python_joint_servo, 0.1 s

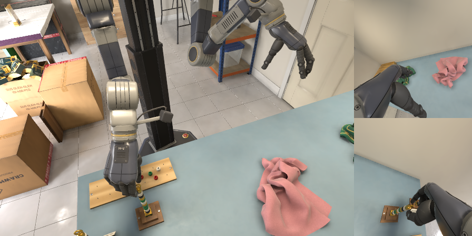R joints 11 29 0 88 -15 -83 21, 562 -343 995, -1 0 -100, 81 -58 -1, 11, tips 15 28 124, 15 65 126, 7 43 74, -10 40 66, -21 39 60. L joints -31 41 34 107 -29 -97 1, 535 200 1122, 8 -4 -100, -94 -34 -6, 96, tips 15 12 123, 21 -106 124, 4 -106 125, -13 -107 122, -28 -104 102. Torso joints 702. Base. Camera 863 -360 1485, -64 33 -69, 52 85 -8
right.servo_j([0.198, 0.513, 0.003, 1.527, -0.257, -1.449, 0.373])
right.gripper.move(0.011)
right.move_thumb(0.015, 0.028, 0.124)
right.move_index(0.015, 0.065, 0.126)
right.move_middle(0.007, 0.043, 0.074)
right.move_ring(-0.010, 0.040, 0.066)
right.move_little(-0.021, 0.039, 0.060)
left.servo_j([-0.541, 0.721, 0.590, 1.868, -0.505, -1.698, 0.024])
left.gripper.move(0.096)
left.move_thumb(0.015, 0.012, 0.123)
left.move_index(0.021, -0.106, 0.124)
left.move_middle(0.004, -0.106, 0.125)
left.move_ring(-0.013, -0.107, 0.122)
left.move_little(-0.028, -0.104, 0.102)
torso.move(0.702)
base.move(0.000, 0.000, 0.000)

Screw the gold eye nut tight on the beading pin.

right.servo_j([0.297, 0.504, 0.015, 1.539, 0.018, -1.399, -0.037])
right.gripper.move(0.005)
right.move_thumb(0.015, 0.032, 0.124)
right.move_index(0.015, 0.059, 0.126)
left.servo_j([-0.540, 0.722, 0.590, 1.864, -0.505, -1.696, 0.024])
